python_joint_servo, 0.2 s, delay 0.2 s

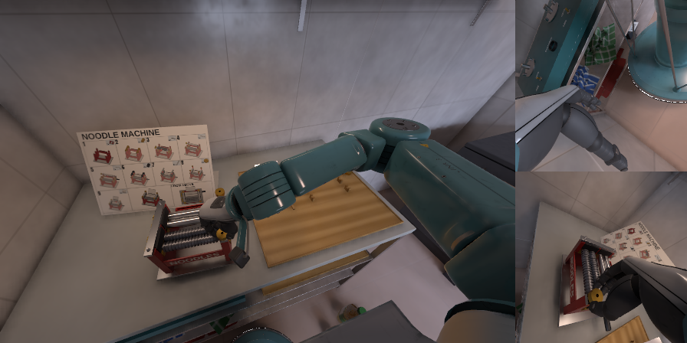R joints 90 29 -90 133 51 -74 63, 364 -3 971, -1 -1 -100, 71 71 -1, 19, tips 13 29 124, 25 63 126, 7 62 125. L joints -55 20 0 110 0 -35 1, 25 337 610, -38 27 -89, -88 21 44, 96, tips 15 12 123, 21 -106 124, 4 -106 125. Torso joints 300. Base. Head -17 43. Camera 150 -25 1360, 69 -22 -69, -30 -95 0
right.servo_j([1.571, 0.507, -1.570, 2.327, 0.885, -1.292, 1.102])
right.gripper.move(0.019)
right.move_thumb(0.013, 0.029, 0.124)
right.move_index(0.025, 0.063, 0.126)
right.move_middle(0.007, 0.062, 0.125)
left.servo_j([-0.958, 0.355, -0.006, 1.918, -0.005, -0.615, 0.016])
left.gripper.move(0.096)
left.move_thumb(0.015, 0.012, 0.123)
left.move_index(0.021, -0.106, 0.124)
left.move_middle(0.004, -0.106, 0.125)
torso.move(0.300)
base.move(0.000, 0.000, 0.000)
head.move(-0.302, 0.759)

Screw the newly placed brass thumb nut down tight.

right.servo_j([1.634, 0.212, -1.642, 2.284, 0.880, -1.833, 1.970])
right.gripper.move(0.004)
right.move_thumb(0.018, 0.042, 0.121)
right.move_index(0.023, 0.055, 0.123)
right.move_middle(0.006, 0.056, 0.122)
left.servo_j([-0.959, 0.355, -0.005, 1.918, -0.005, -0.613, 0.016])
